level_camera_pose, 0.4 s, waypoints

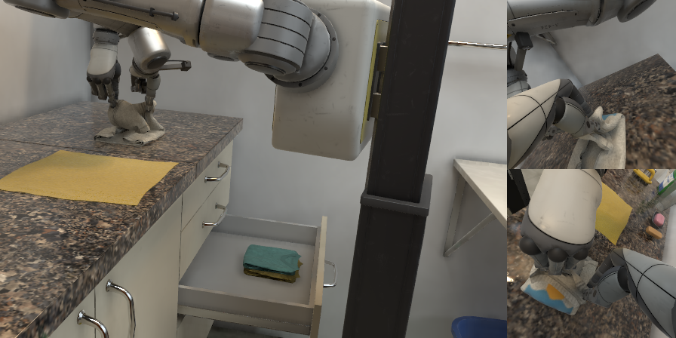R -353 239 1335, 6 91 42, -13 42 -90, 0, tips 16 38 135, 18 56 136, 7 48 67, -11 46 60. L -259 237 1325, -8 94 34, 33 34 -88, 0, tips 17 -39 135, 18 -56 136, 7 -48 68, -11 -46 60. Base. Camera 742, 2 28 96, 100 -8 0
R412560584506591542487542410000t500500500i500500500m500500500r500500500 L435559581492594534533534412000t500500500i500500500m500500500r500500500 B500500500

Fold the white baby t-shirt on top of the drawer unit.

R411565579506588546487547413000t504530488i506473487m500500501r500499501 L435564577493592538533538414000t503472489i505528486r500501501
